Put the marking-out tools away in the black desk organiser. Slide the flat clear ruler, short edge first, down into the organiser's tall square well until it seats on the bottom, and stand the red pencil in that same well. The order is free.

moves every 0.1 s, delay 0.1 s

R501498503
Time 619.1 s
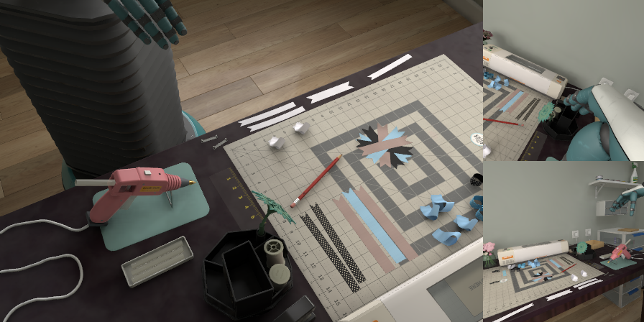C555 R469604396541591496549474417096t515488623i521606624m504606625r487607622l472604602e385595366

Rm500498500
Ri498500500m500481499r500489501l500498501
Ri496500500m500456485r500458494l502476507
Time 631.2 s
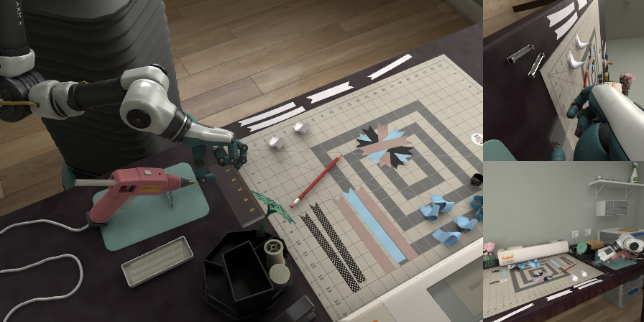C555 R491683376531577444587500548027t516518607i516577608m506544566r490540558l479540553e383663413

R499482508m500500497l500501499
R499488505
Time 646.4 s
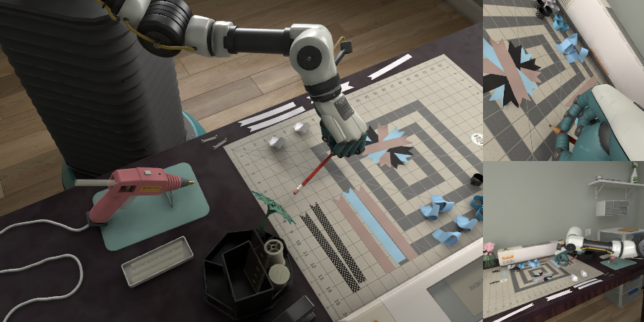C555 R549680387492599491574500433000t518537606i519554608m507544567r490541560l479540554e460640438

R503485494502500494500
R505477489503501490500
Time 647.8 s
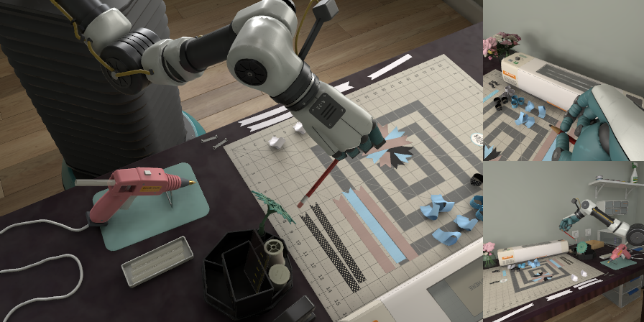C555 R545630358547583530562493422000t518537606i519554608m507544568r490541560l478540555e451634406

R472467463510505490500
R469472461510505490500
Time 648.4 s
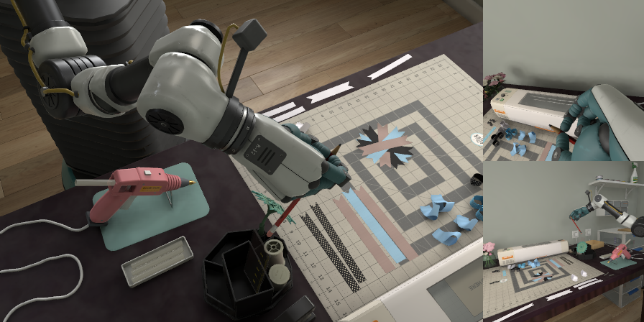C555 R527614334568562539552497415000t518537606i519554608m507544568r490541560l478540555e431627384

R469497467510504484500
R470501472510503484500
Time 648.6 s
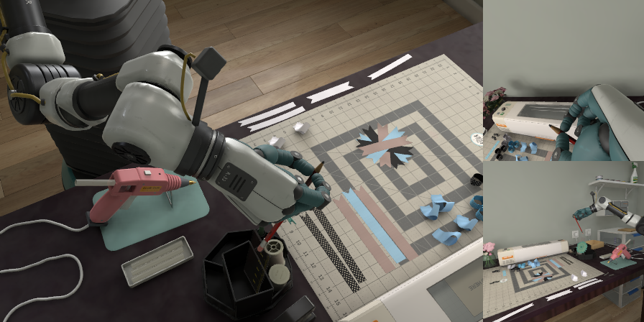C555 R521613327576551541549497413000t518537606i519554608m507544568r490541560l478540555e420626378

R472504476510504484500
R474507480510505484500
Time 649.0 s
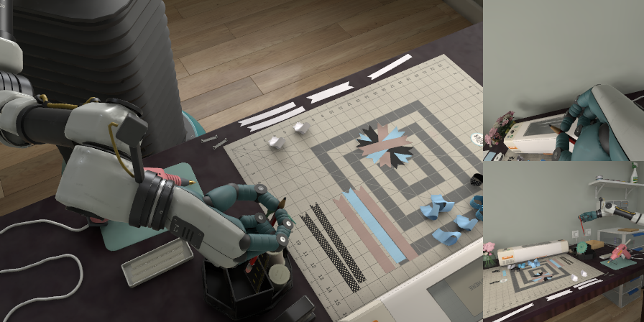C555 R510615315588524542543500410000t518537606i519554608m507544568r490541560l478540555e398622372

R476517484511508487500
R479518487510508490500
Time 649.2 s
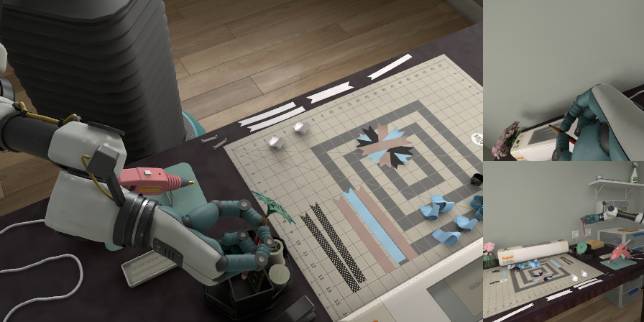C555 R506618312591515539539503408000t518537606i519554608m507544568r490541560l478540555e395621372

R482517491508507493500
R487513494506505496500
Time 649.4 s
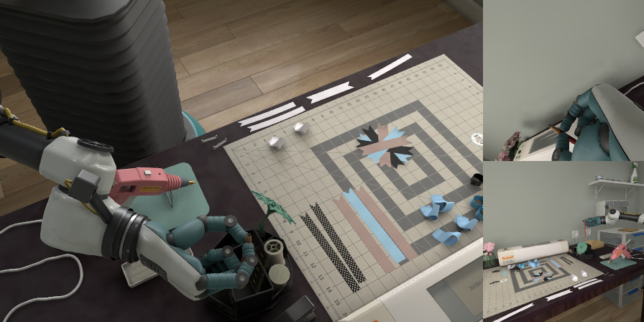C555 R502621309593506535535507406000t518537606i519554608m507544568r490541560l478540555e390620371

R491510497504504497500
hold
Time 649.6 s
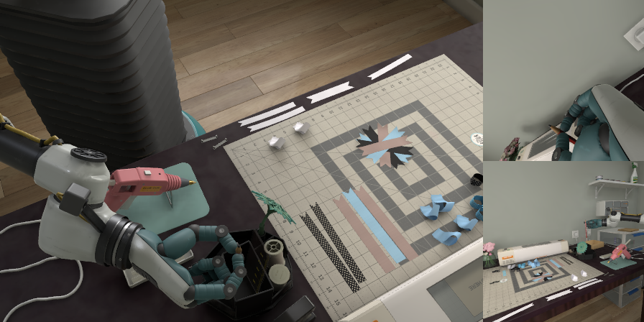C555 R499625307595502531531510405000t518537606i519554608m507544568r490541560l478540555e386619371

R499500502
hold
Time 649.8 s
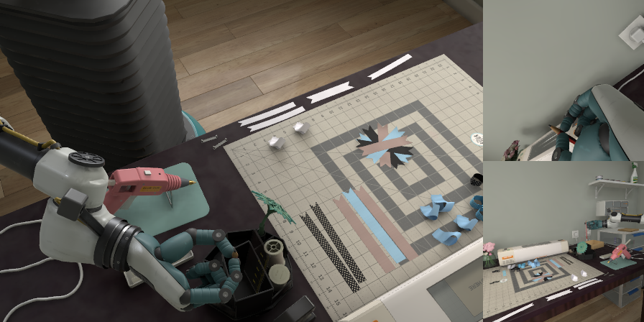C555 R499626307595501531531510405000t518537606i519554608m507544568r490541560l478540555e386619371

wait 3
R501497503
R501497504
hold
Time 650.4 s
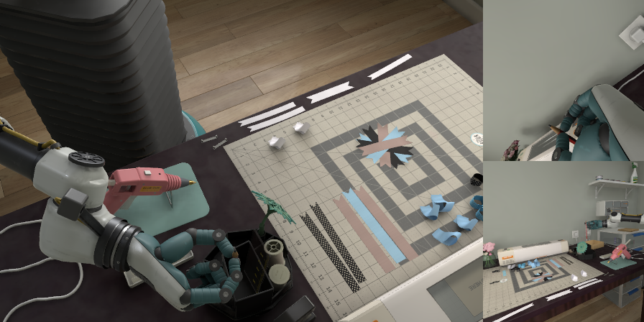C555 R499626307595501531531510405000t518537606i519554608m507544568r490541560l478540555e386619371

hold
hold
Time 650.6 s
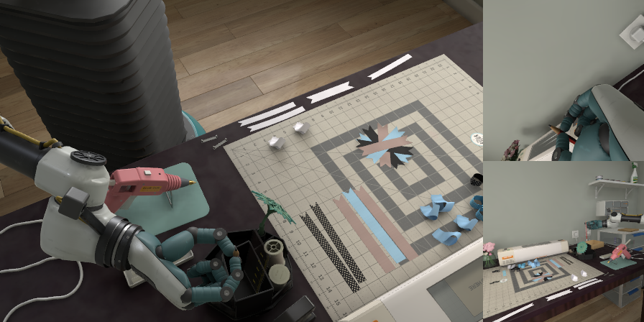C555 R499625308595501531531510405000t518537606i519554608m507544568r490541560l478540555e386619371

R499499502501498499500
R499499502500497497500
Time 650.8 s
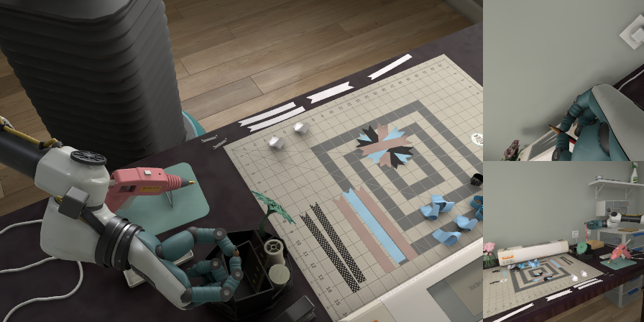C555 R499625308595501531531510405000t518537606i519554608m507544568r490541560l478540555e386619371

R500498501499497496500
R500499502499497497500
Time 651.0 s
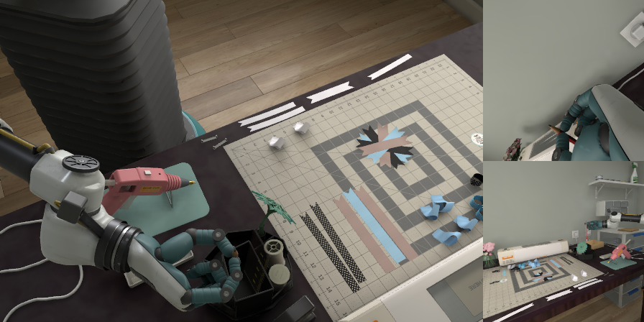C555 R499626308594498533533509406000t518537606i519554608m507544568r490541560l478540555e388619371

R500503502
R499508502
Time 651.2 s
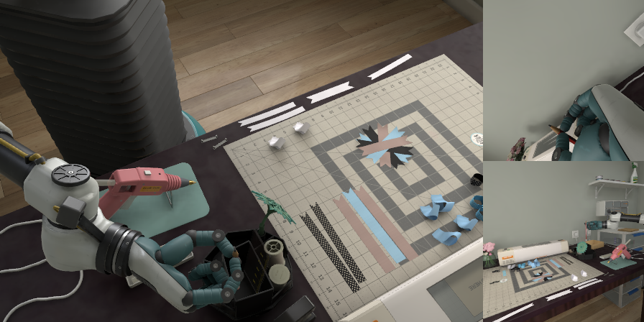C555 R499626308594497535535509407000t518537606i519554608m507544568r490541560l478540555e388619371

R499516502
R499522502
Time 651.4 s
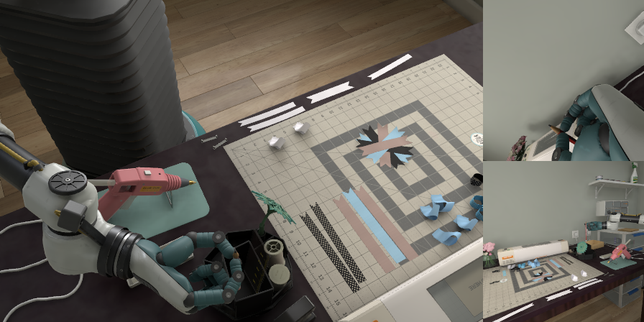C555 R499628308593497535536508407000t518537606i519554608m507544568r490541560l478540555e389620372

R500528502
R499530501
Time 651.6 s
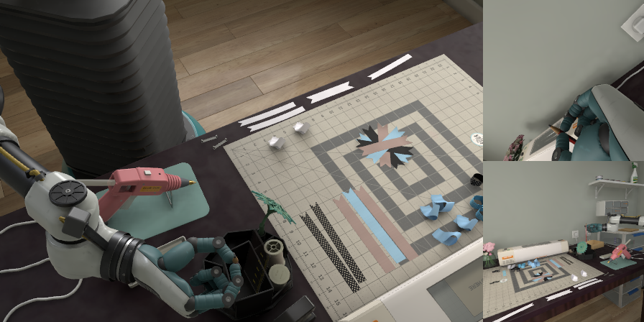C555 R499633308594497535535508407000t518537606i519554608m507544568r490541560l478540555e390622372

R499529501
R499523502
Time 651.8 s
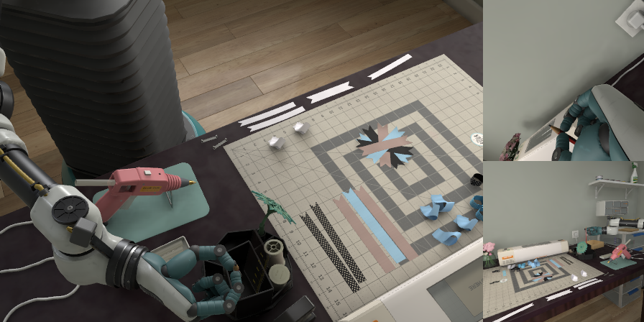C555 R499640308593497535536508407000t518537606i519554608m507544568r490541560l478540555e393625374

R499517503
R499511502
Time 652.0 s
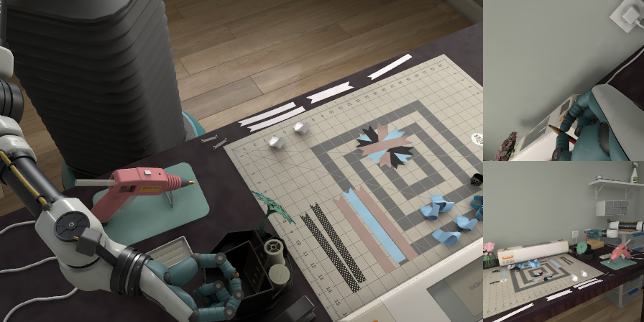C555 R499646308593497535536509407000t518537606i519554608m507544568r490541560l478540555e396628375

R499506501
R499504501
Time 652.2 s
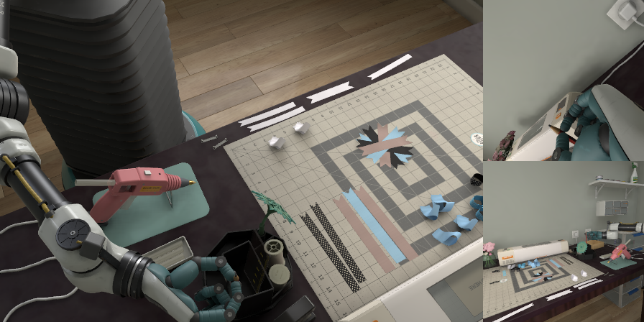C555 R499648308593497535535508407000t518537606i519554608m507544568r490541560l478540555e397629375

R499502501
R499501502
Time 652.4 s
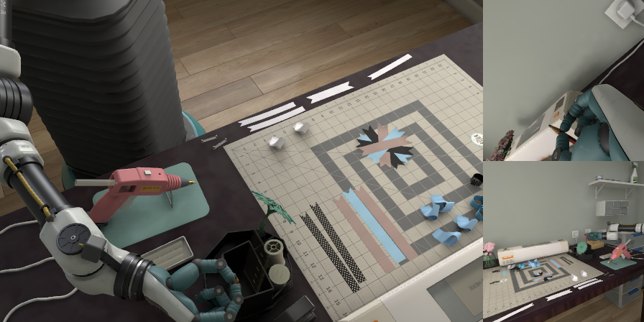C555 R499649308593497535535508407000t518537606i519554608m507544568r490541560l478540555e398629376

hold
hold
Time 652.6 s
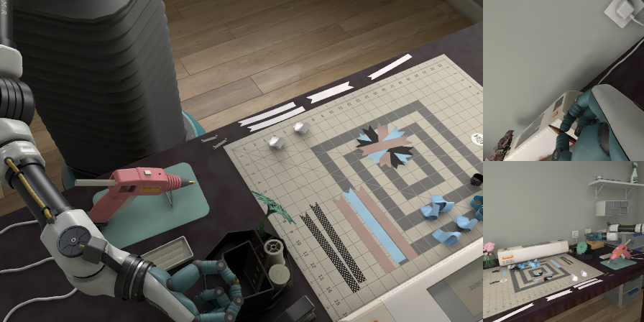C555 R499650308593497535536508407000t518537606i519554608m507544568r490541560l478540555e398629376

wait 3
R498497502
hold
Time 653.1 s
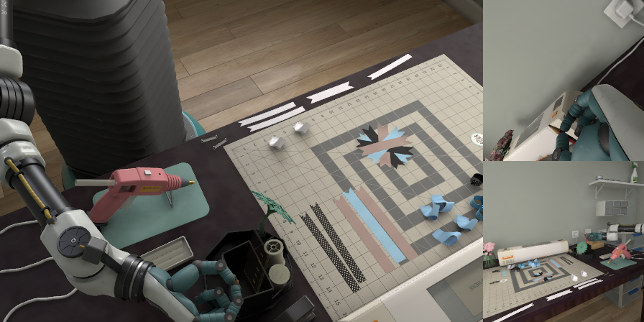C555 R499650308593497535536508407000t518537606i519554608m507544568r490541560l478540555e398629376

hold
hold
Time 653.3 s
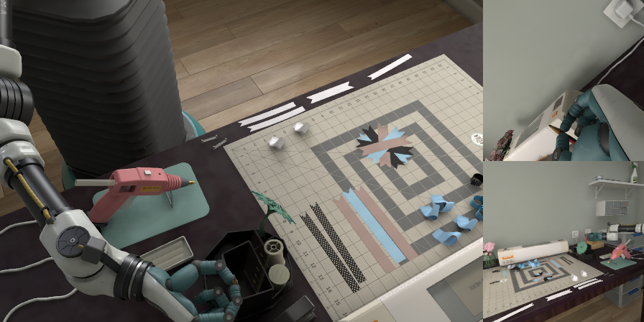C555 R499650308593497535535509407000t518537606i519554608m507544568r490541560l478540555e398629376

R499498501
hold
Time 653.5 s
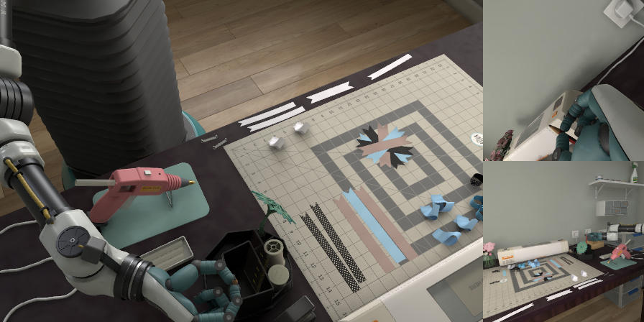C555 R499650308593497535535508407000t518537606i519554608m507544568r490541560l478540555e398629376

R499499502
R499499502
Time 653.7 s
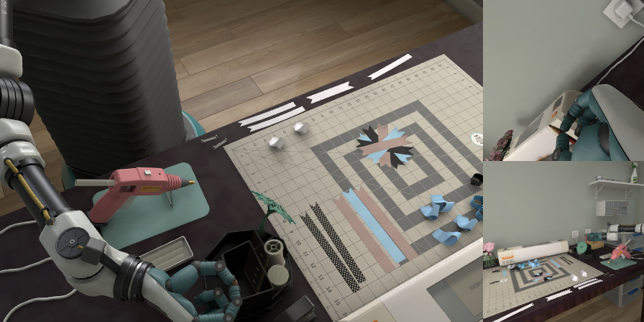C555 R499650307593497535536508407000t518537606i519554608m507544568r490541560l478540555e398629376

R499500502
hold
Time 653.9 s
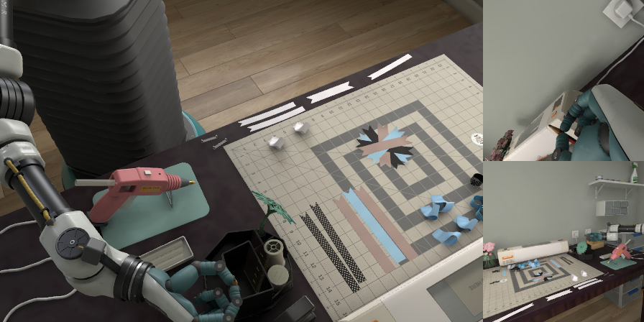C555 R499651307593497535536508407000t518537606i519554608m507544568r490541560l478540555e399629376

R499497502
hold
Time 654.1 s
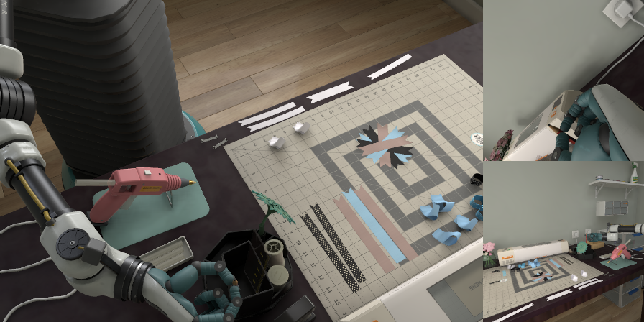C555 R499651307593497535536508407000t518537606i519554608m507544568r490541560l478540555e399629376

hold
hold
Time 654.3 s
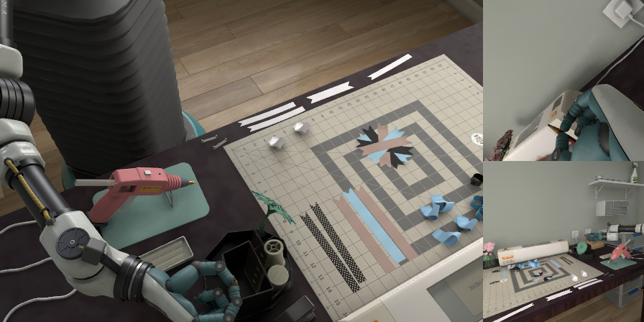C555 R499651307593497535535509407000t518537606i519554608m507544568r490541560l478540555e398629376

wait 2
Rt500501500i500498499
Ri500499500
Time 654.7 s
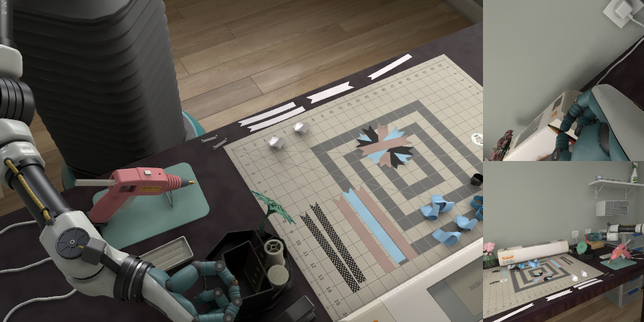C555 R498651307593497535535508407000t518537606i519554608m507544568r490541560l478540555e398629376

R498497501t500499500i500501500
Rt500496501i500504500
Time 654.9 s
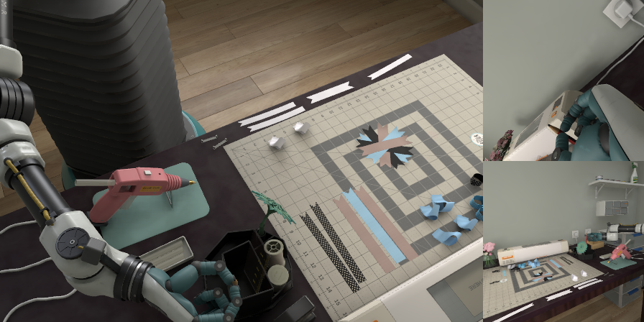C555 R498651307593497535535508407000t518537606i519554608m507544568r490541560l478540555e398629376

Rt500494501i499507499
R498498502t499483501i498515500m500500502r500500502l500500502
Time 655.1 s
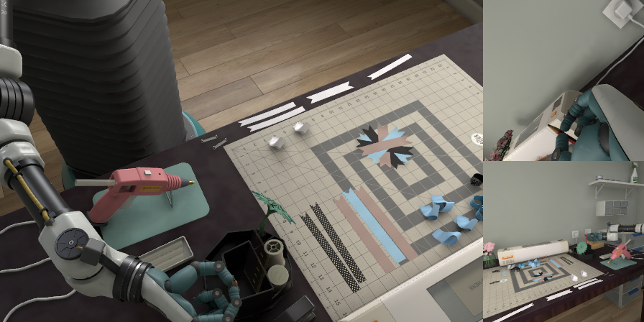C555 R498651307593497535535509407000t518535607i519556608m507544568r490541560l478540555e398629376

Rt498485500i498518500m500500505r500500503l500499504
R497497501i498514500m500500505r500501503
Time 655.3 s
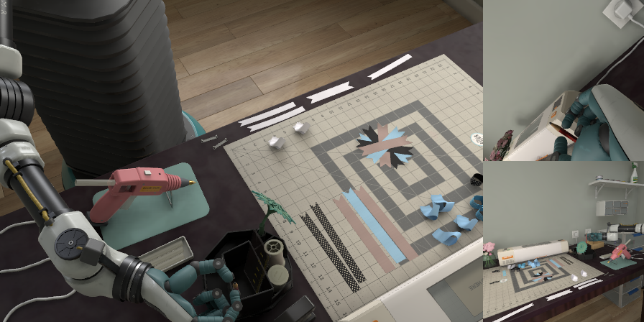C555 R498651307593497535536508407008t518529607i518562607m507544568r490541560l478540555e398629376

R494495500m500500504r500500502
R489492498r500500502l501500502
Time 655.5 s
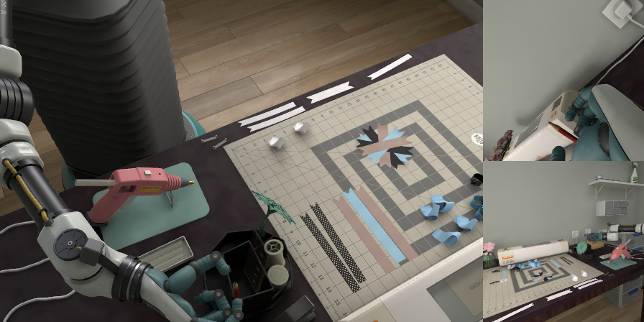C555 R498651307594497535535509407025t516519607i517574608m507544572r490542563l478539558e398629375

R484484496499500501500i500501500
R481476495499500503500
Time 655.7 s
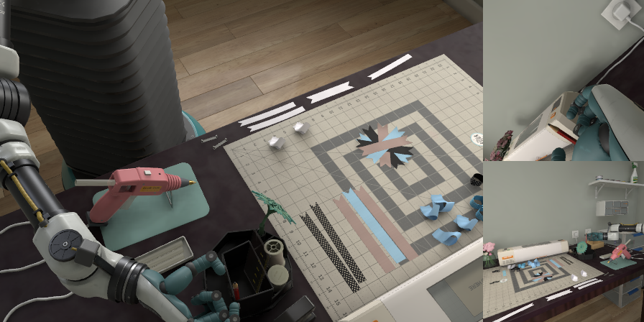C555 R496650306594497535535509407026t516519607i516575608m507544573r490541564l478539559e396628375

R483465496498500506500m500500501r500499501
R487458498497500508500
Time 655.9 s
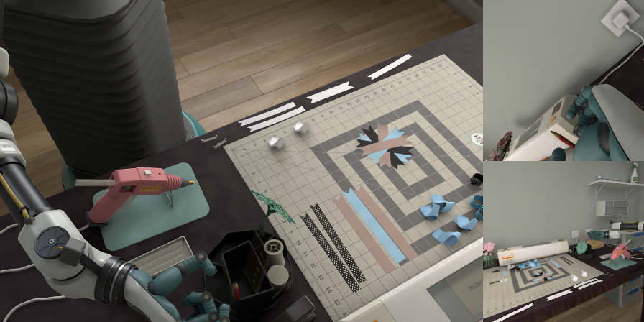C555 R492646305594499535535509407026t516519607i516576608m507544574r490541565l479539560e392625373

R491460499496499508500r500499501
R494468500497499507500
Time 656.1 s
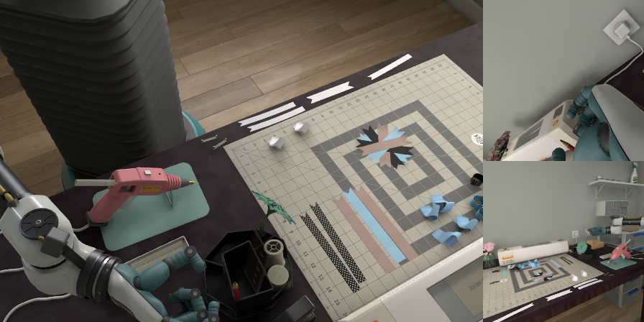C555 R490638304594505535535509407026t516519607i516576608m507544574r490541565l479539560e385618371

R496482500
R498492501
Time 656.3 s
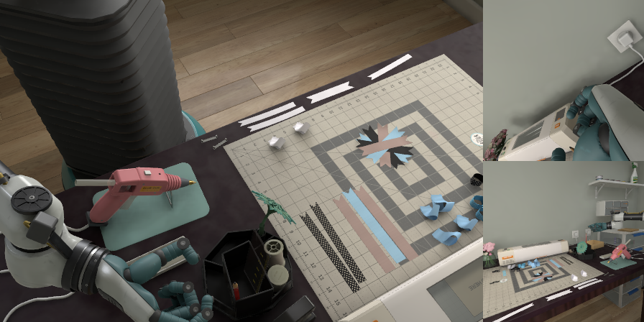C555 R488632304593511536535508407026t516519607i516576608m507544574r490540566l479539560e382612370

hold
hold
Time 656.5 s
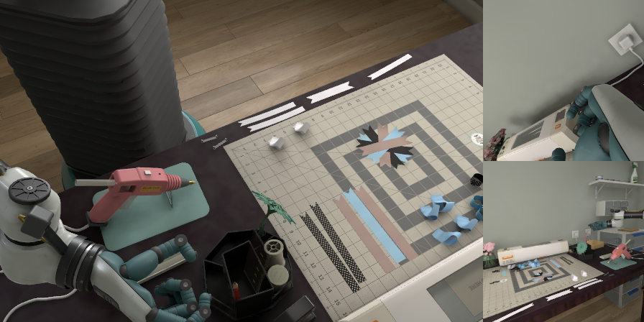C555 R488631303593512536535509407026t516518607i516576608m507544574r490540566l479539560e382610369

hold
hold
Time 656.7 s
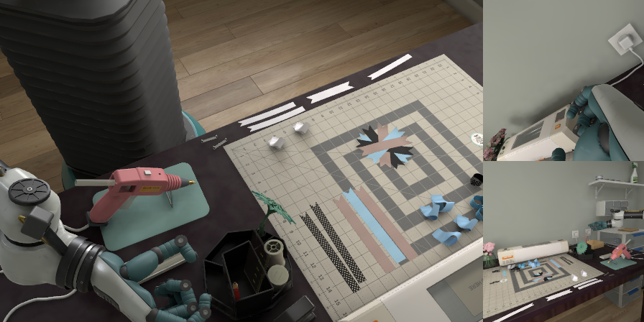C555 R488631303593512536535509407026t516518607i516576608m507544574r490540566l479539560e382610369

hold
hold
